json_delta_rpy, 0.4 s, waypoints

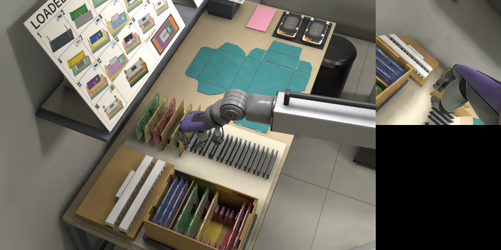R 805 337 144, -1 0 -100, 94 35 -1, 16, tips 15 32 122, 24 63 123, 6 63 123, -8 31 78, -18 32 70. Base. Camera 292 946 1205, 42 -48 -77, -76 -65 0

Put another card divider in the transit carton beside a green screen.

{"arm": {"position": {"x": 86.9, "y": -91.4, "z": -27.1}, "rotation": {"roll": -0.1, "pitch": -0.5, "yaw": -0.8}, "thumb": {"thumb_x": 0.2, "thumb_y": 0.5, "thumb_z": 0.0}, "index": {"index_x": 0.0, "index_y": 0.4, "index_z": 0.7}, "middle": {"middle_x": 0.0, "middle_y": 0.1, "middle_z": 0.0}, "ring": {"ring_x": 0.0, "ring_y": -0.4, "ring_z": -1.1}, "little": {"little_x": 0.2, "little_y": 0.4, "little_z": -0.3}}, "base": {"forward": -0.1, "left": -0.1, "turn_left": 0.0}}
